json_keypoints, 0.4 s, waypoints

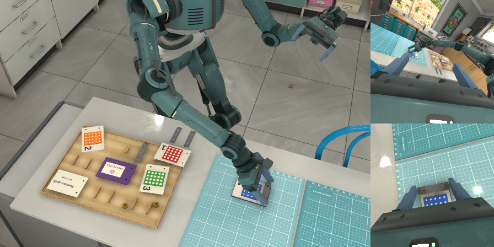R 686 -224 37, 53 31 -79, 51 -86 1, 79. L 464 168 287, 23 -97 -7, -92 -24 32, 110. Base. Camera 1073 -884 1136, -52 43 -74, 63 78 0
{"right": {"points": [621.9, -261.0, 131.8, 660.7, -181.3, 36.8, 711.0, -267.0, 37.5]}, "left": {"points": [436.5, 284.5, 295.8, 404.6, 152.4, 308.4, 523.6, 183.6, 266.4]}, "base": [0.0, 0.0, 0.000]}

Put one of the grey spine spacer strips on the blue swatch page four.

{"right": {"points": [622.0, -260.7, 121.0, 657.8, -175.9, 26.0, 714.1, -272.0, 26.7]}, "left": {"points": [436.4, 284.5, 296.0, 404.5, 152.4, 308.6, 523.5, 183.6, 266.6]}, "base": [0.0, 0.2, 0.000]}
